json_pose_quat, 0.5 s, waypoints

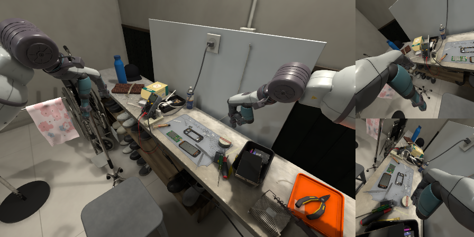R 768 -185 178, 3 -4 -100, 84 54 0, 0, tips 29 55 100, 26 60 153, 8 54 93. L 726 346 275, 0 0 -100, -100 0 0, 119, tips 22 14 152, 30 -130 154, 6 -130 154. Camera 261 7 575, 79 7 -60, 8 -100 0
{"right": {"position": [0.768, -0.185, 0.178], "rotation": [0.025, 0.481, 0.876, -0.011], "gripper": 0.000, "thumb": [0.029, 0.055, 0.100], "index": [0.026, 0.060, 0.153], "middle": [0.008, 0.054, 0.093]}, "left": {"position": [0.726, 0.346, 0.275], "rotation": [0.000, 0.707, -0.707, 0.000], "gripper": 0.119, "thumb": [0.022, 0.014, 0.152], "index": [0.030, -0.130, 0.154], "middle": [0.006, -0.130, 0.154]}}

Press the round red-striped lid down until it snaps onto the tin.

{"right": {"position": [0.748, -0.184, 0.197], "rotation": [0.021, 0.481, 0.876, -0.013], "thumb": [0.030, 0.054, 0.100]}}
